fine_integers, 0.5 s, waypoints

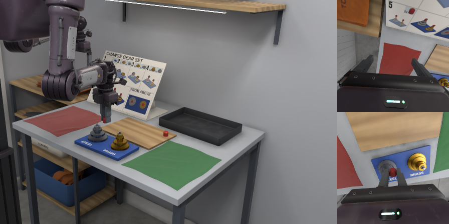R 342 -142 108, 0 0 -100, -25 -97 0, 21. L 590 212 231, 0 0 -100, 0 -100 0, 110. Base. Camera -752 -1012 674, 83 44 -36, 48 -87 5
34245,-14240,10810,31129,-3923,-5,2082,59013,21220,23054,31415,2,-34,11000,0,0,0

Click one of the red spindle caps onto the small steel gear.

32497,-11206,10417,31172,-3914,-35,990,59041,21229,23035,31418,4,-44,11000,10,3,1
